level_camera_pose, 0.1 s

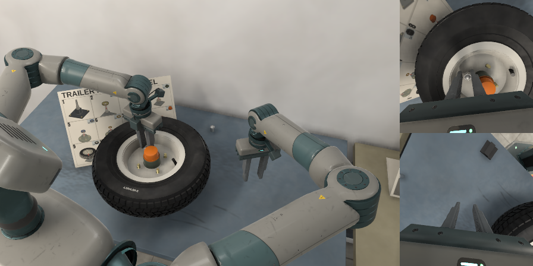R 180 928 701, 0 100 0, -98 0 -22, 39. L -181 929 829, 0 100 1, 83 0 -55, 25. Base. Camera 1086, 0 72 69, 100 -1 0
R545732425500600500402500478039 L455732457500600501583500445025 B500500500

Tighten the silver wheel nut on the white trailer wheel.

L455732457500600501589500454033
